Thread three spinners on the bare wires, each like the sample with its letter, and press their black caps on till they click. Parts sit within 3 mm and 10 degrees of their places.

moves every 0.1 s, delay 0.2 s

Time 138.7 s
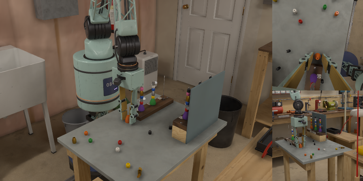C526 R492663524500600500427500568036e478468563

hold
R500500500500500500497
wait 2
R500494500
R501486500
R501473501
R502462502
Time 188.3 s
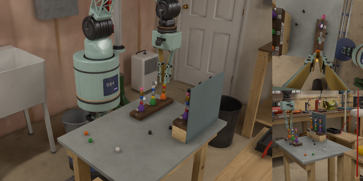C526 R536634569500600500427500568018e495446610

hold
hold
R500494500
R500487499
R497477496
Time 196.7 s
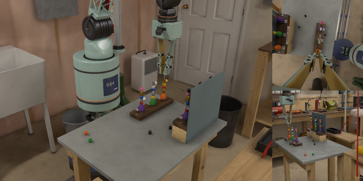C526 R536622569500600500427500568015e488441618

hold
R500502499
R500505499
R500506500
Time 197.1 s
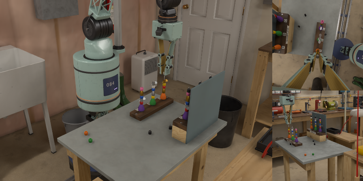C526 R536622569500600500427500568015e488441618

R500507500
R500509500
R500512500
R500511501
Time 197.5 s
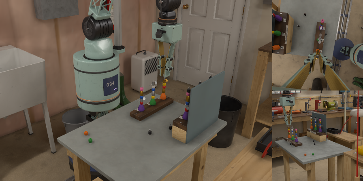C526 R536625569500600500427500568015e490442616

R500508500
R499504500
hold
hold
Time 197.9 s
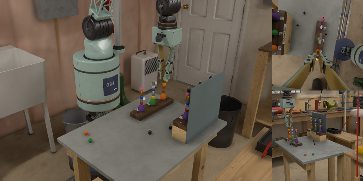C526 R536630569500600500427500568015e493444613

hold
R501500500500500500515
hold
hold
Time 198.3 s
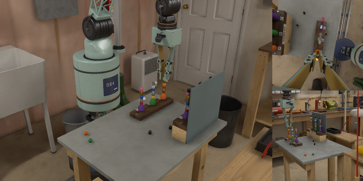C526 R536630569500600500427500568015e493444613

hold
hold
hold
R500493500
R499485498
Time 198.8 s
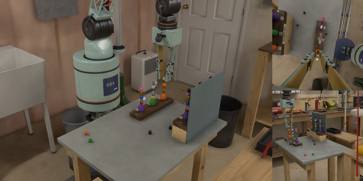C526 R536630569500600500427500568030e493444613

R497477491
R494475481
R491482467
R487493456
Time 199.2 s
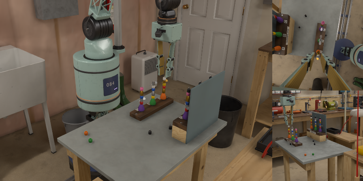C526 R535622567501600500427500568030e489442616

R486506449
R485513448
R486520449
R486524451
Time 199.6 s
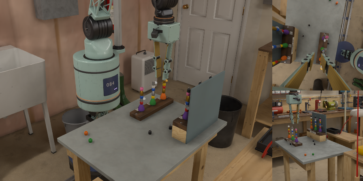C526 R530620547501600502427500568030e485443608

R486526453
R487528453
R487531455497500501500
R487533457
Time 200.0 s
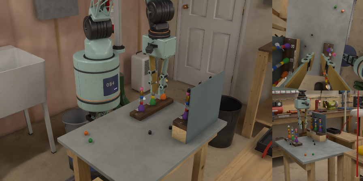C526 R524630526501600503427499568030e486452590

R489533460
R490531464
R492527471
R493522478
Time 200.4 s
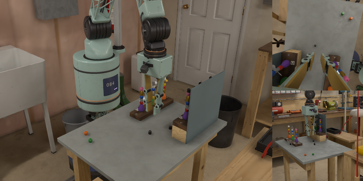C526 R518644508500600502427499568030e487464572

R496516487
R498510492
R499505496
hold
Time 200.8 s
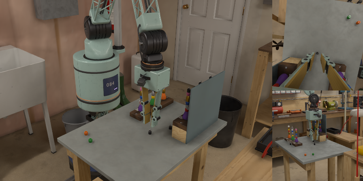C526 R516653500500600501427499568030e488472562

hold
hold
R500505500
R500512500
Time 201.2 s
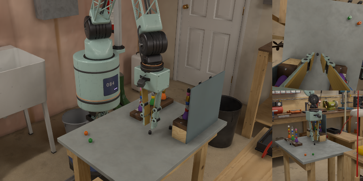C526 R516653499500600500427500568030e488472561

R500519500
R500520500
R500516500
R500510500
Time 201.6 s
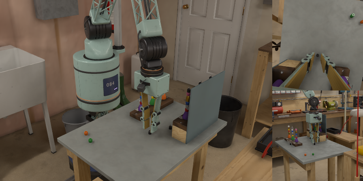C526 R516659499500600500427500568030e489475559

R500504500
hold
hold
hold
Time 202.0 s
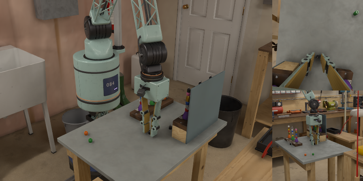C526 R516663499500600500427500568030e491478556

R500500500500500500479
hold
hold
hold
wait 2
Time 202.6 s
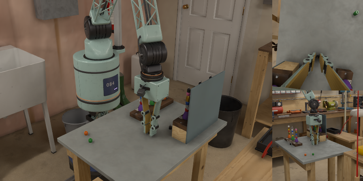C526 R516663499500600500427500568013e491478556

hold
R500500500500500500495
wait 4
R500494501
R500485502
R502473508
R504464515
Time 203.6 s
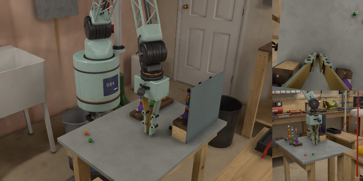C526 R516661499500600500427500568013e490478557

R507460525
R510461532
R511465539
R512469542
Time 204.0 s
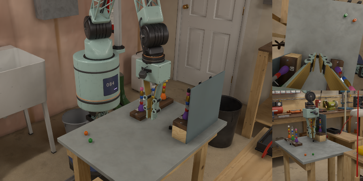C526 R518646508500600499427501568013e488467568

R513473544
R513475546
R513477547
R513479549
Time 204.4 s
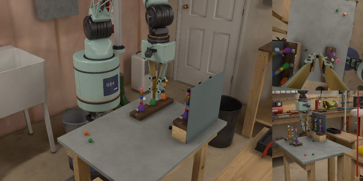C526 R524632526500600498427501568013e487454587

R514483549
R514486549
R514490547
R512494544
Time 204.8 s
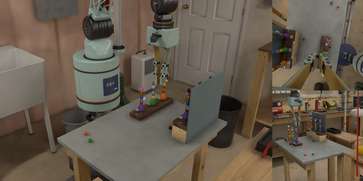C526 R530623547500600498427501568013e487446604

R510499537
R508502529
R506504518
R503504511
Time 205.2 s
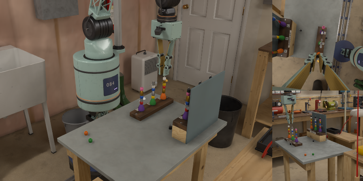C526 R535621565499600498427501568013e487441616

hold
R501501501
hold
hold
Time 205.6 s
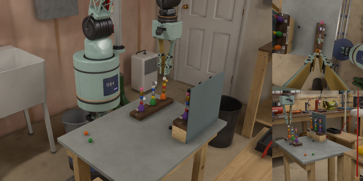C526 R536622569500600500427500568013e488441618

R500501500
R500503500
R500505500
R500506500
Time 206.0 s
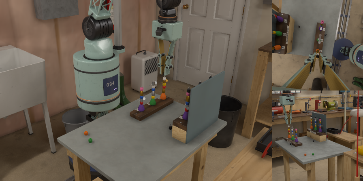C526 R536623569500600500427500568013e488441617

R500505500
R500504500
hold
hold
